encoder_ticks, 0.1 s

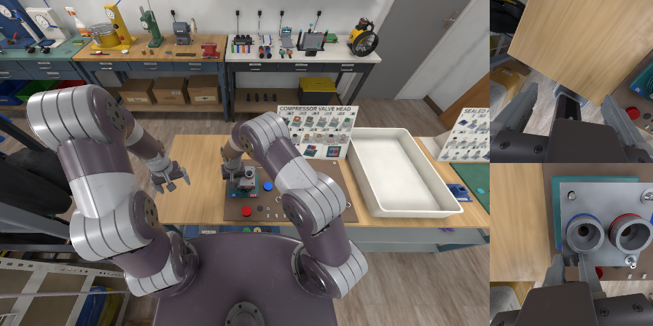R joints -34 43 20 88 0 29 24, 416 51 126, -1 0 -100, 18 -98 0, 23. L joints 18 15 21 121 0 22 4, 352 282 215, 1 0 -100, 37 -93 0, 94. Torso joints 850. Base. Head 0 55. Camera 15 2 855, 57 0 -82, 0 -100 0
1662,2539,2274,3047,2050,2382,2316,23,2249,2219,2289,3420,2048,2303,2096,94,850,0,0,2048,2049,2674

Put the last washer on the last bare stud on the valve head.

1662,2529,2272,3052,2050,2390,2316,29,2249,2219,2289,3421,2048,2303,2096,94,850,0,0,2048,2048,2674
